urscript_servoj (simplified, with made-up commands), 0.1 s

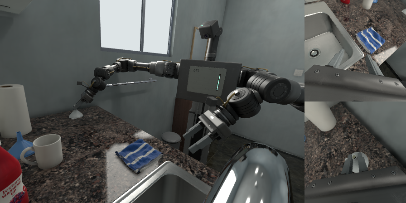R joints 109 82 -122 93 -44 -30 -50, 534 -708 62, 55 -43 -71, -62 -79 0, 16. L joints 85 27 -76 90 -56 -4 -92, 648 39 134, 34 -62 -70, -88 -48 0, 66. Torso joints 742. Camera 1088 99 396, -86 -41 -29, -45 89 7
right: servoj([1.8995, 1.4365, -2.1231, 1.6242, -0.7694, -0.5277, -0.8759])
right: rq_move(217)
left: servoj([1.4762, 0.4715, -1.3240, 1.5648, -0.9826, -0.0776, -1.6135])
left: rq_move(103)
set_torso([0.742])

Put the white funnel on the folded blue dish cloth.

right: servoj([1.9128, 1.4394, -2.1115, 1.6270, -0.7943, -0.5265, -0.8755])
right: rq_move(232)
